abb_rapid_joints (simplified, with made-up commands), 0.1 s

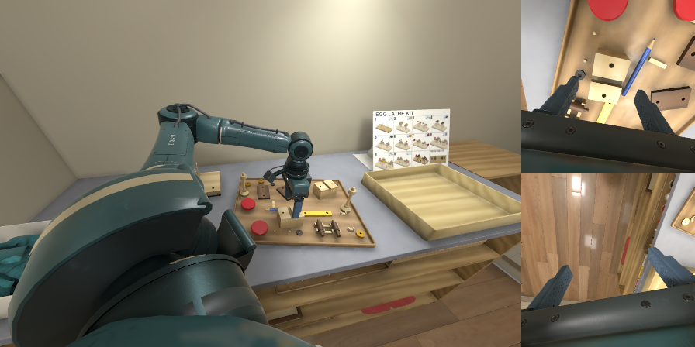R joints 126 22 -104 78 -58 98 -126, 479 -95 334, 0 0 -100, 0 100 0, 110. L joints 114 76 -122 115 92 -80 12, 385 366 90, 0 0 -100, 41 91 0, 80. Torso joints 368. Base. Head 57 34. Camera 77 74 494, 45 69 -56, 84 -54 0
T_ROB_R: MoveAbsJ [125.8,21.7,-103.8,77.7,-57.8,97.5,-125.8], v10, fine, tool0;
T_ROB_R: g_MoveTo 110.0;
T_ROB_L: MoveAbsJ [114.5,76.4,-122.5,114.7,91.5,-79.8,12.4], v10, fine, tool0;
T_ROB_L: g_MoveTo 80.0;
Set_torso [368.4];
Set_base [0.0,0.0,0.0];
Set_head [57.3,34.4];

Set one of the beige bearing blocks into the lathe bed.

T_ROB_L: MoveAbsJ [113.2,76.2,-122.9,114.7,90.6,-78.3,12.9], v60, fine, tool0;
Set_base [0.1,0.0,0.0];
